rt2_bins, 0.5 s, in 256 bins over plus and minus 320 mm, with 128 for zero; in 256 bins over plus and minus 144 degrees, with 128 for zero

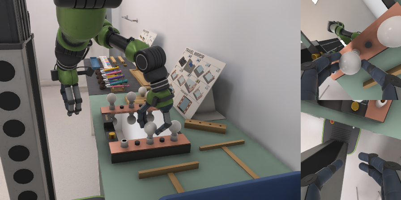R 54 -123 173, 0 0 -100, 34 -94 0, 31, tips 0 -24 145, 12 23 146, -12 23 146. L 313 -180 103, -17 20 -97, 66 -71 -26, 38, tips 0 27 145, 12 -27 146, -12 -28 146. Base. Camera 90 -908 505, 27 89 -37, 96 -28 3

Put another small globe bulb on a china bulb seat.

0 128 128 128 128 128 128 193 128 128 128 128 128 128 128 128 128 128 129 128 128 128 157 162 128 132 129 128 124 129 128 124 129 128 128 128
